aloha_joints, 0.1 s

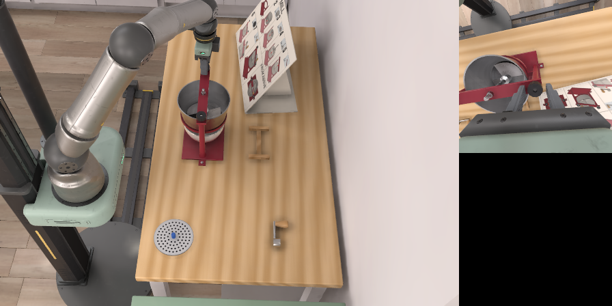R joints -15 31 44 96 -24 63 -108, 394 385 223, 0 0 -100, 10 99 0, 42. Torso joints 521. Base. Camera 464 -736 1350, 1 57 -82, 100 2 3
[-0.270, 0.549, 0.767, 1.674, -0.420, 1.095, -1.876, 0.38, 0.521, 0.000, 0.000, 0.000]

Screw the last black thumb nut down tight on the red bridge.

[-0.228, 0.572, 0.832, 1.676, -0.465, 1.108, -2.133, 0.38, 0.521, 0.000, 0.000, 0.000]
